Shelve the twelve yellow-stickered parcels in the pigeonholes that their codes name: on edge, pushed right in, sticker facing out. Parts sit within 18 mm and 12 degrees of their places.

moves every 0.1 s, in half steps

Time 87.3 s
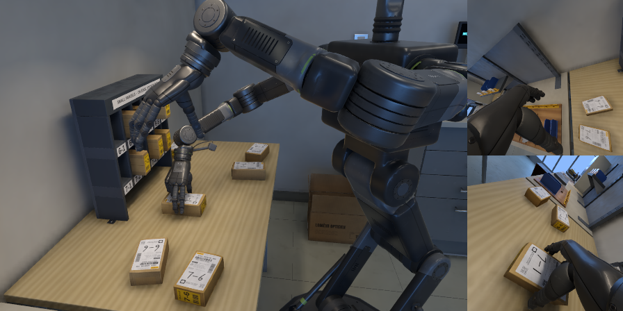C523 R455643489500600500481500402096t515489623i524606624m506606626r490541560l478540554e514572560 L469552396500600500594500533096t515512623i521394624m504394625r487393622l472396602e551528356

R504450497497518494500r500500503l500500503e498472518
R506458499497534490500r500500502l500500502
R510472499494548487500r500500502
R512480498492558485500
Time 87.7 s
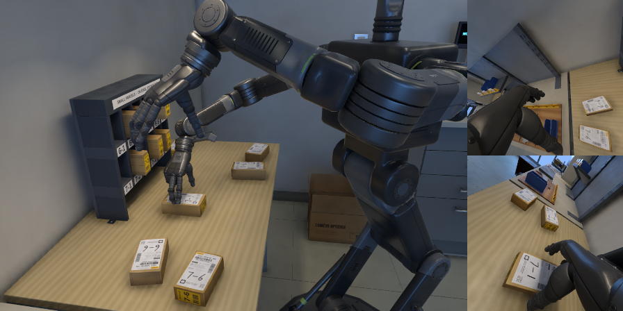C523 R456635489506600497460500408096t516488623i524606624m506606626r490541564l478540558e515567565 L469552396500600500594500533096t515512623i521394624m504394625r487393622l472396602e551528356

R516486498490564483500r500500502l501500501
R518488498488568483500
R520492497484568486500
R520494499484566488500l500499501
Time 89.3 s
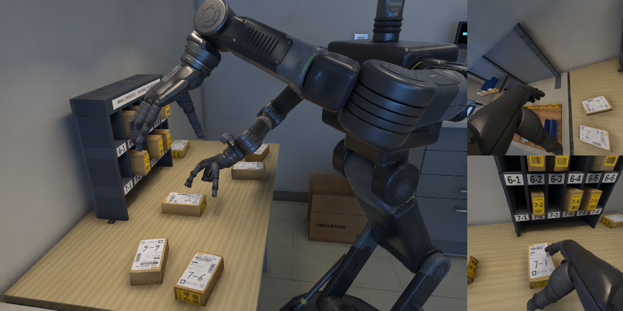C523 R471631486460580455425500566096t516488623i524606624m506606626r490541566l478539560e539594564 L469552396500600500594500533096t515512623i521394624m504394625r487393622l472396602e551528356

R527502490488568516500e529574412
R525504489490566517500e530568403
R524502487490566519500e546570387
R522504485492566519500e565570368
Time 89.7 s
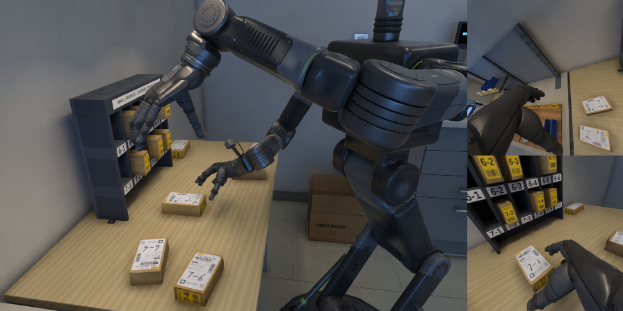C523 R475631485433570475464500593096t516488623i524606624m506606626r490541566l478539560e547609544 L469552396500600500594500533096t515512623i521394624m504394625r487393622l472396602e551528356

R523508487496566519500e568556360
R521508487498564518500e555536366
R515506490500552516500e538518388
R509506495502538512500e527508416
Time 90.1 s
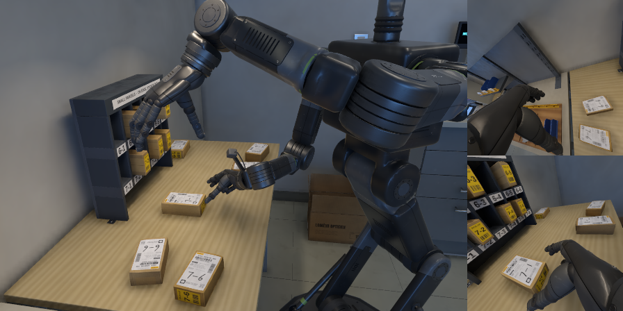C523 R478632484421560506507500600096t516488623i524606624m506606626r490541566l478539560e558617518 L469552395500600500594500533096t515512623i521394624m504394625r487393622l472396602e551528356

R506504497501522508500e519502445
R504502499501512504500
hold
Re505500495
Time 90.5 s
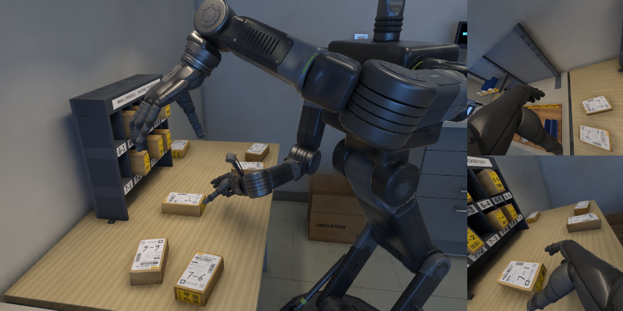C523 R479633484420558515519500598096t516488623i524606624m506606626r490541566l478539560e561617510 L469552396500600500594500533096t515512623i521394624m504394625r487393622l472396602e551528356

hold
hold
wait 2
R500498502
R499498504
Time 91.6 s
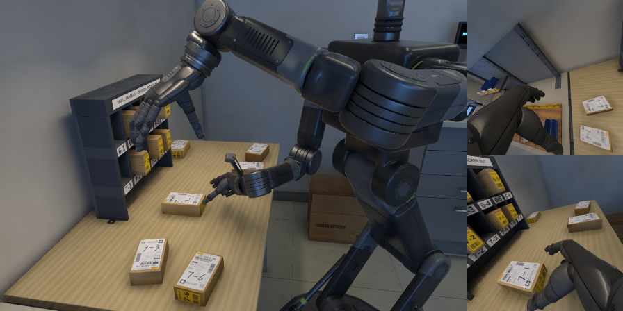C523 R478634484420558515518500598096t516488623i524606624m506606626r490541566l478539560e561617510 L469552396500600500594500533096t515512623i521394624m504394625r487393622l472396602e551528356

R477524509
R471532510
R467536508
R469534508
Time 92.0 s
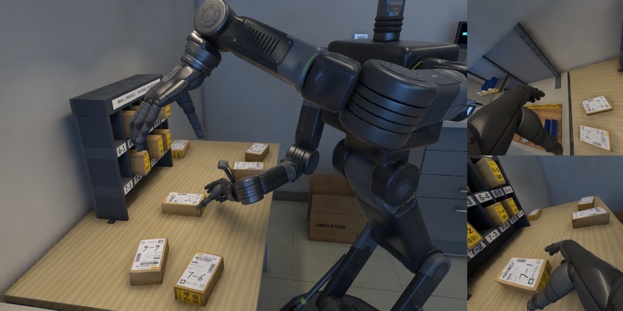C523 R472640486420558515519500598096t516488623i524606624m506606626r490541566l478539560e558617509 L469552396500600500594500533096t515512623i521394624m504394625r487393622l472396602e551528356

R475528507
R483520506
R490510503
R496502503
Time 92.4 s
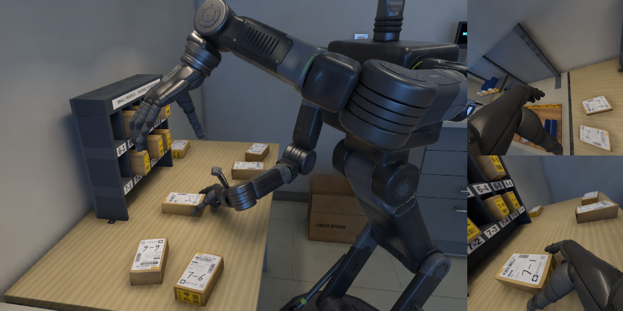C523 R467645487420558515519500598096t516488623i524606624m506606626r490541566l478539560e556616509 L469552396500600500594500533096t515512623i521394624m504394625r487393622l472396602e551528356

R500500500500500502500
hold
hold
hold
Rt499511501i500495501m500495499
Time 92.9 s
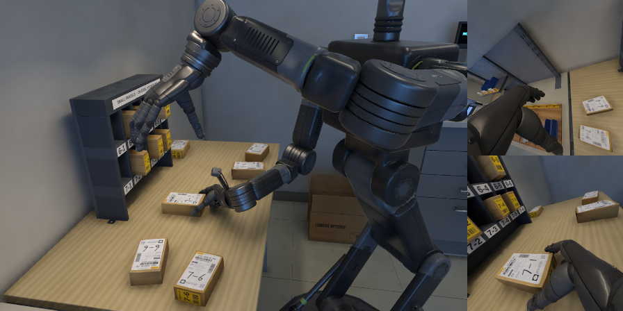C523 R467645487419557515519500598096t516488623i524606624m506606626r490541566l478539560e556616508 L469552396500600500594500533096t515512623i521394624m504394625r487393622l472396602e551528356

Rt499517501i500489501m500489499
Rt500516501i500488501m500488500
Rt500513500i500488500m500487500
Rt500501500i500501500m500492500
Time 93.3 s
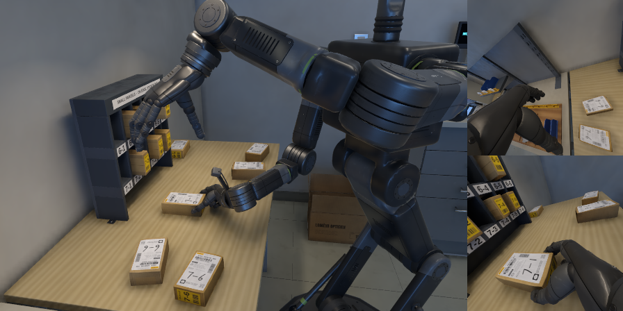C523 R467645487419557515519500598077t515502624i523594625m506594625r490541566l478539560e556616508 L469552396500600500594500533096t515512623i521394624m504394625r487393622l472396602e551528356

Rt500511500i500498500m500498500r500500499l501501499
Rt501520500i500494501m500495500r500500497l501500497
Rt501527499i500489501m500491500l501500497
R500492502498500500500t501524499m500489500r500500497l501500497
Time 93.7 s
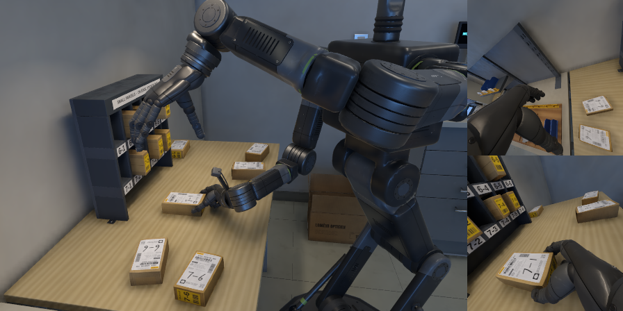C523 R467645487419557515519500598075t515505624i524595625m506595625r490540564l479539557e556616508 L469552396500600500594500533096t515512623i521394624m504394625r487393622l472396602e551528356

R502482502t501524498i499487501m500487499r500500497l501501497
R503468504490500501500
R503458504476500505500r500500497l500500498
R501452504459500507500t502524498l500500498e515506520
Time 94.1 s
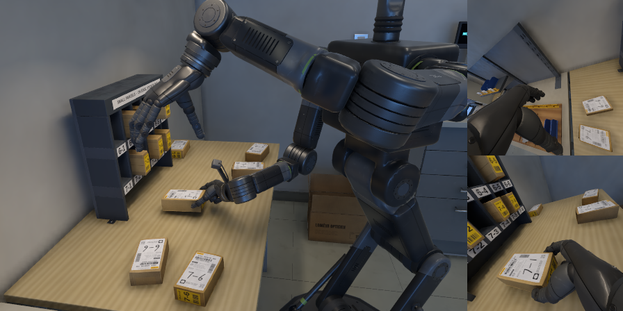C523 R467640487419557511518508598074t514505624i524594625m506594625r490540561l479540554e557617510 L469552396500600500594500533096t515512623i521394624m504394625r487393622l472396602e551528356

R500454502445500511500r500501497l500500498e521506521
R500454502435500513500e529506518
R500454500431500513500r500501498l500501499e534506514
R499456496431500513500e534506510
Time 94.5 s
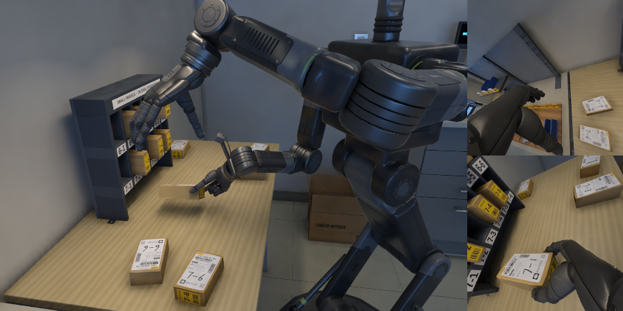C523 R467631486414550487516550585074t515505624i524594625m506594625r490541558l479540552e563618514 L469552396500600500594500533096t515512623i521394624m504394625r487393622l472396602e551528356

R499458494431500515500r500501498l500501499e533504508
R497460494431500515500e533502506
R495460493431500513500e533502504
R495460491431500513500e531502504
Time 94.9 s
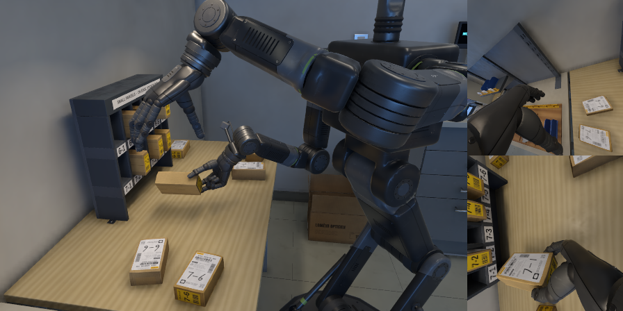C523 R466622484410530467510586551074t515505624i524594625m506594625r490542556l478541551e569619515 L469552396500600500594500533096t515512623i521394624m504394625r487393622l472396602e551528356

R495462491431500513500e529500504
R486460488437500512500e514500500
R471456482449500511500e489500491
R459458481465500509500
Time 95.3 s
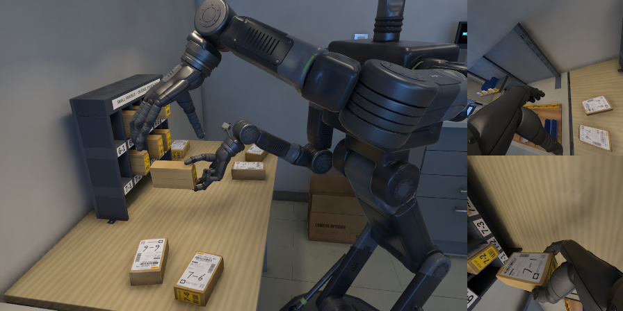C523 R462613480409506460502600509074t515505624i524594625m506594625r490542556l478541551e572619514 L469552396500600500594500533096t515512623i521394624m504394625r487393622l472396602e551528356

R456470486480498505500
R467484492
R481494496498500500500
R494498499
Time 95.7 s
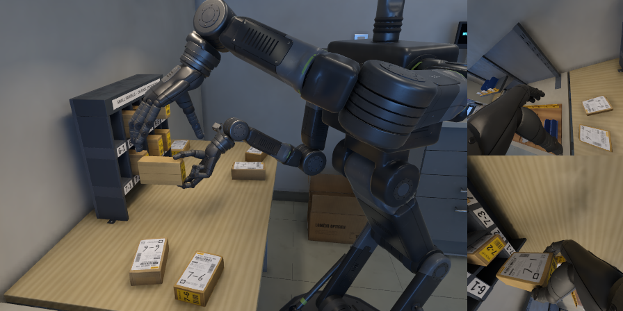C523 R455609478409500459501600500074t515505624i524594625m506594625r490542556l478541551e565618512 L469552396500600500594500533096t515512623i521394624m504394625r487393622l472396602e551528356

hold
hold
hold
hold
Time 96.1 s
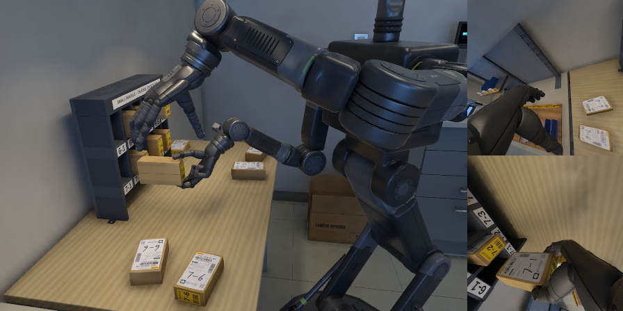C523 R454609478409500459501600500074t515505624i524594625m506594625r490542556l478541551e565618512 L469552396500600500594500533096t515512623i521394624m504394625r487393622l472396602e551528356

R492498503502500502500
R482496504504500501500
R471496506506500499500
R461496507e459492507
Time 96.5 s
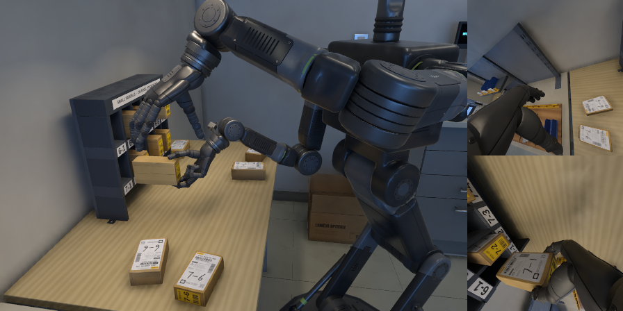C523 R450609479409502459501600503074t515505624i524594625m506594625r490542556l478541551e561618512 L469552396500600500594500533096t515512623i521394624m504394625r487393622l472396602e551528356

R451498508502500502500
R447498511502500502500
R445498511
R445498511
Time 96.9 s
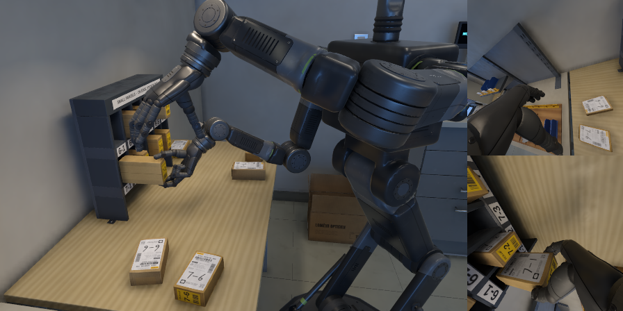C523 R438609481409502459500600504074t515505624i524594625m506594625r490542556l478541551e552615513 L469552396500600500594500533096t515512623i521394624m504394625r487393622l472396602e551528356

R443500511
R441500514e449482509
R439500514e447480511
R441502512
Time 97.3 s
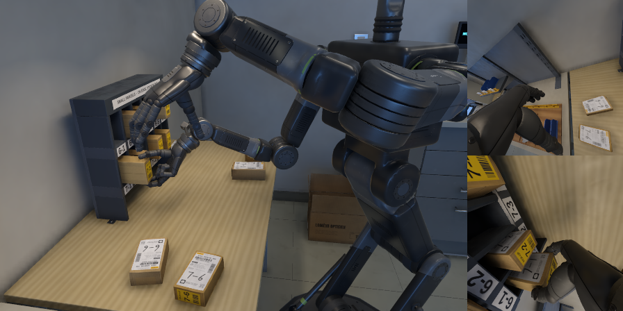C523 R425610483409502459500600504074t515505624i524594625m506594625r490542556l478541551e541612514 L469552396500600500594500533096t515512623i521394624m504394625r487393622l472396602e551528356

R449502511
R459502509
R472500506
R484500504
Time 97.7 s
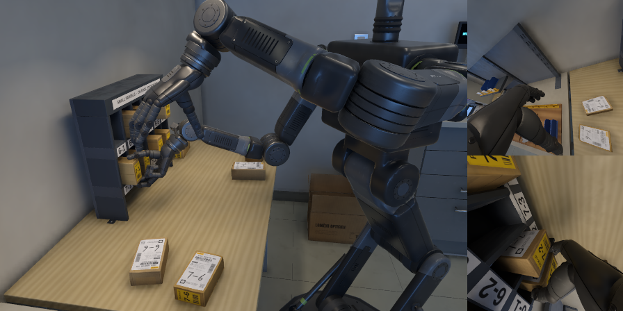C523 R417611485409502459500600504074t515505624i524594625m506594625r490542556l478541551e534608514 L469552396500600500594500533096t515512623i521394624m504394625r487393622l472396602e551528356

R492498503
hold
hold
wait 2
Rt500518499i500491501m500491500r500501500l500501500
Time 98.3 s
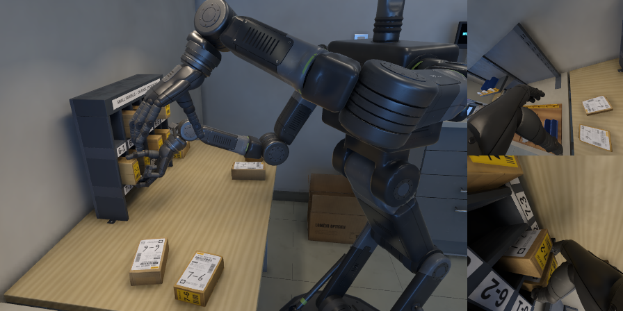C523 R417611485409502459500600504074t515505624i523594625m506594625r490542556l478541551e533608514 L469552396500600500594500533096t515512623i521394624m504394625r487393622l472396602e551528356

R502500500t500506500i500497500m500497500l500501500
Rt500499500i500501500m500501500r500499500l500499500
R504502499t500499500i500501500m500501500r500499500l500499500
Rt500499500i500502500m500502500
R506502499t500499500i500502500m500503500
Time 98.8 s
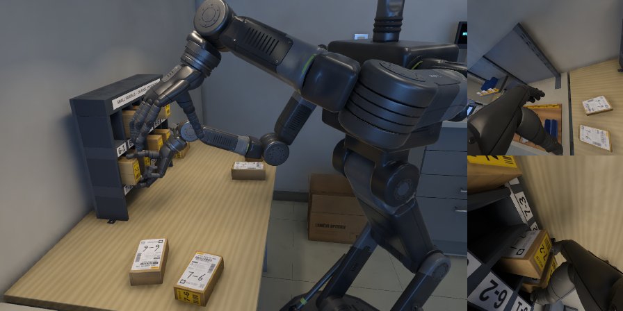C523 R417611485409502459500600504079t515501624i523596625m506596625r490542556l478541551e534608514 L469552396500600500594500533096t515512623i521394624m504394625r487393622l472396602e551528356

R510500499t500495500i500506500m500506500r500500501l501500501
R520498497500498500500t500487499i500508499m500510500r500498503l501498503
R536494497502496500500t500486498i500507499r500499506l501499505
R552492497506494499500t500492498r500499504l500499504
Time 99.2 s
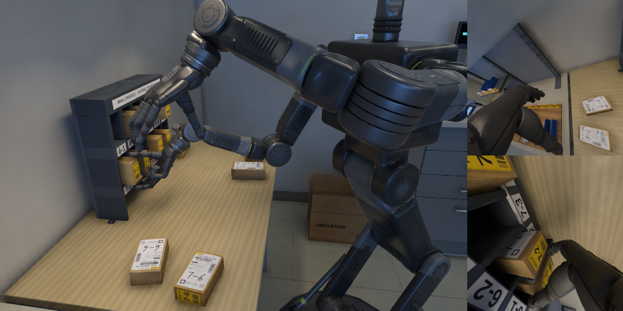C523 R420611484409502458500600504096t515489623i523605624m506605625r490540560l479539554e537610514 L469552396500600500594500533096t515512623i521394624m504394625r487393622l472396602e551528356

R556496495514484498500t500499500r500500503e526512531
R553498489526470499500r500500502l500500502
R544502482536456501500
R535506473541450503500r500500502l501500502
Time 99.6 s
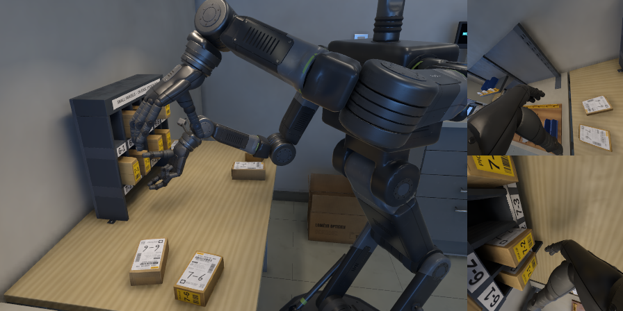C523 R431611481419511443498598521096t515487623i523606624m506606625r490540563l478539557e540611522 L469552396500600500594500533096t515512623i521394624m504394625r487393622l472396602e551528356

R526510466545448506500r500500502
R519510461546446510500r500500502l500500502
R513510458544446514500
R512512456541446517500l500500501
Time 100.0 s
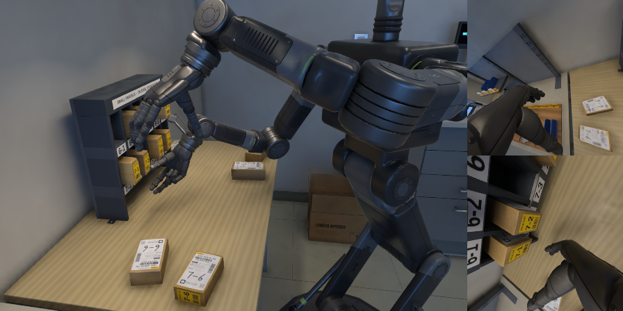C523 R436615473443528423479586547096t515488623i523606624m506606625r490540566l479539559e535608530 L469552396500600500594500533096t515512623i521394624m504394625r487393622l472396602e551528356

R510514454539446523500e471478526
R506516455538448525500
R504516455534446530500
R504518455530446532500
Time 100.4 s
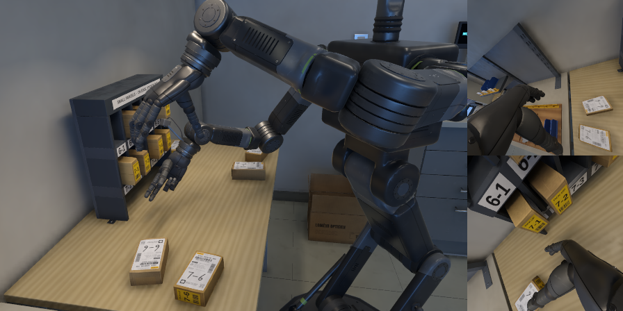C523 R438619463469543415446565553096t515488623i523606624m506606625r490540566l479539560e530603534 L469552396500600500594500533096t515512623i521394624m504394625r487393622l472396602e551528356

R504520453529446537500
R502520453525448539500
R502522455520448542500
R502524455516448542500
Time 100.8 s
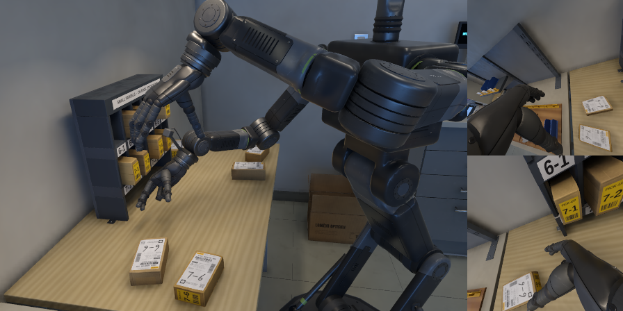C523 R439624453488552416415538536096t515488623i523606624m506607625r490540566l479539560e527601536 L469552396500600500594500533096t515512623i521394624m504394625r487393622l472396602e551528356

R501530458514446545500e474476514
R499530462508448543500
R501528474505456536500
R500522484502468528500
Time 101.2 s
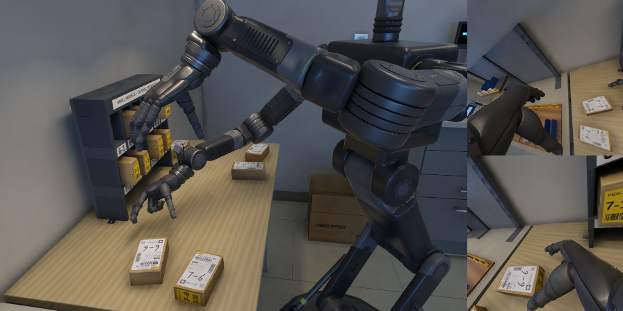C523 R440631446502557418400508503096t515488623i523606624m506607625r490540566l479539560e521595538 L469552396500600500594500533096t515512623i521394624m504394625r487393622l472396602e551528356

R499510494500482518500
R500504498
R502498500500498502500
hold
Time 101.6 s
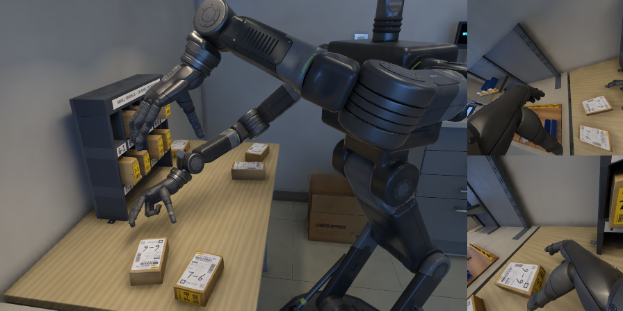C523 R439633445504558418400500495096t515488623i523606624m506607625r490540566l479539560e518592539 L469552396500600500594500533096t515512623i521394624m504394625r487393622l472396602e551528356

hold
R502498500
hold
R503502496
R504508487
R505518477
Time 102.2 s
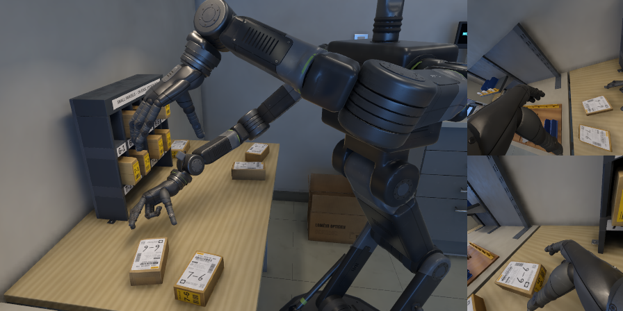C523 R439635443505558418400501495096t515488623i523606624m506607625r490540566l479539560e518593538 L469552396500600500594500533096t515512623i521394624m504394625r487393622l472396602e551528356

R506526467498500502500
R505532463
R505536461
R504532467
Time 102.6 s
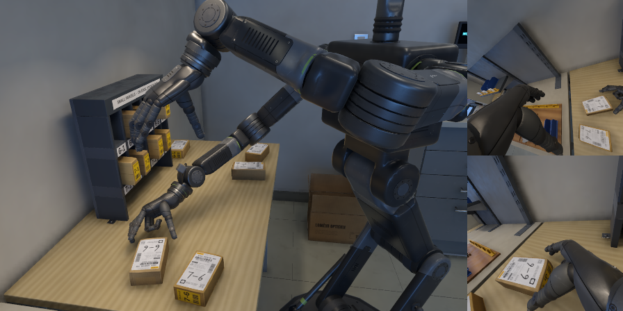C523 R440642436504557418400500495096t515488623i523606624m506607625r490540566l479539560e517595530 L469552396500600500594500533096t515512623i521394624m504394625r487393622l472396602e551528356

R503524475
R502514486
R503506492
hold
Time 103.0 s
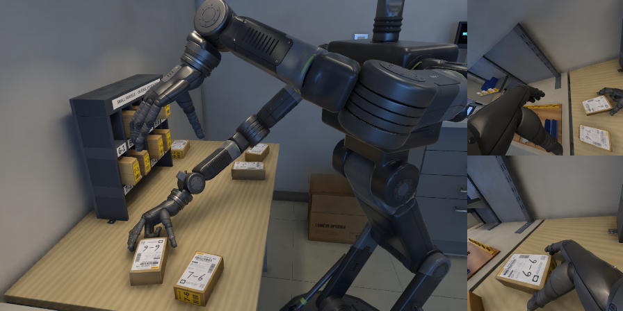C523 R440645433504557418400500495096t515488623i523606624m506607625r490540566l479539560e517595525 L469552396500600500594500533096t515512623i521394624m504394625r487393622l472396602e551528356

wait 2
Rt500505501i500495501m501494500
Rt500511501i500489501m501488500
Rt500511501i500488501m500487500
Rt500513500i500488500m500487500
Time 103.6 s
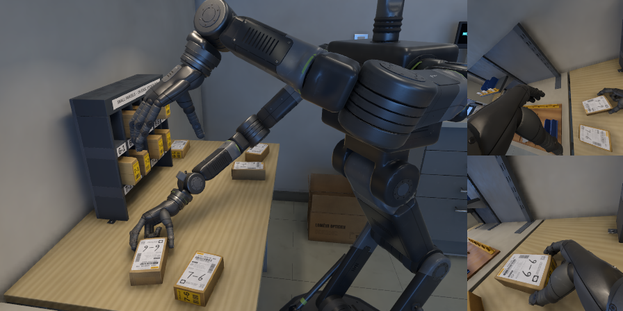C523 R440645433504557418400500495083t515498624i523595626m507595625r490540566l479539560e517595525 L469552396500600500594500533096t515512623i521394624m504394625r487393622l472396602e551528356

Rt500512500i500489500m500488500
Rt500503500i501500500m500499500
Rt500512501i500498501m500496500r500500498l500500498
Rt501522501i499493501m500493500r500500497
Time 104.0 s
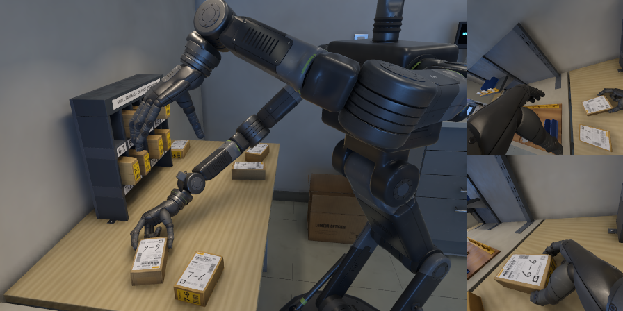C523 R440645433504557418400500495076t515501624i524592626m507592625r490540565l479539559e517595525 L469552396500600500594500533096t515512623i521394624m504394625r487393622l472396602e551528356

R502490500t501524500i499490500m500489499l501500497
R502480500i499488500m499487499r500500497
R508462503499504496500r500500497l501501497
R514442514500512488500t502522499
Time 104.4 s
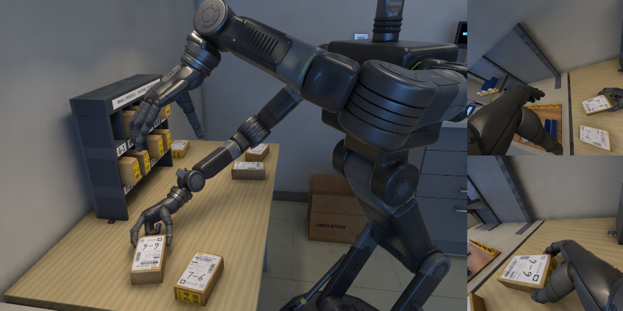C523 R441642433504557418400501496073t514503625i523592626m506592625r491540561l479539556e519596526 L469552396500600500594500533096t515512623i521394624m504394625r487393622l472396602e551528356

R522426531500520482500r499500497l500500498
R531416550497528476500l500500498e545528536
R539418569496534472500r500501497l500500498e546522546
R547422583494538469500e545518549
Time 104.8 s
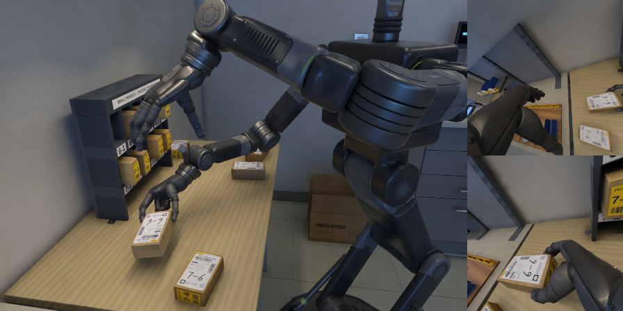C523 R446626443498556417403517514073t515503625i523592626m506592625r490540558l479540553e528603533 L469552396500600500594500533096t515512623i521394624m504394625r487393622l472396602e551528356

R552430588492538467500l500501498e545514551
R556438591490538467500e543508553
R557442593486536468500r499501499e541502553
R557446593484536470500e543500553
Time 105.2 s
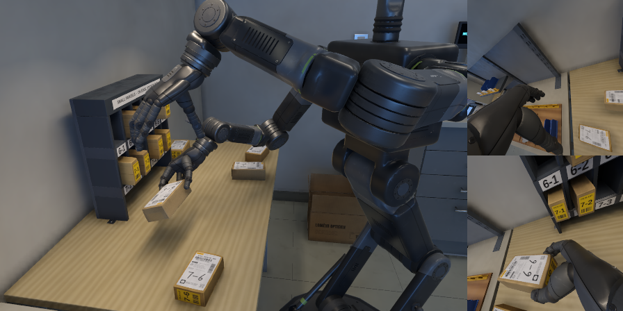C523 R456613462486552416417540538073t515503625i523592626m506592625r490541557l478541551e538605544 L469552396500600500594500533096t515512623i521394624m504394625r487393622l472396602e551528356

R557448595482536470500e543498551
R557452597482536470500r500502499l500501500e547496550
R555454598480536472500e549496548
R553454598477536475500e554494545
